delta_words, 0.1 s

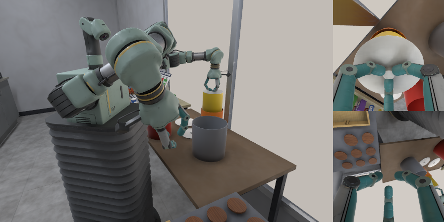R 9 224 420, 27 87 42, 6 -45 89, 28, tips 0 -22 146, 19 11 147, -19 11 147. L 310 308 1208, -2 100 0, 19 1 -98, 16, tips 0 16 132, 13 -7 132, -15 -8 132. Base. Camera 589, -1 34 94, 100 3 0

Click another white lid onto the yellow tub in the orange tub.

R right 0 open 1i500500500m500500500 L down 32 tipaway 0 close 15t500485489i479510482m520513482 B500500500
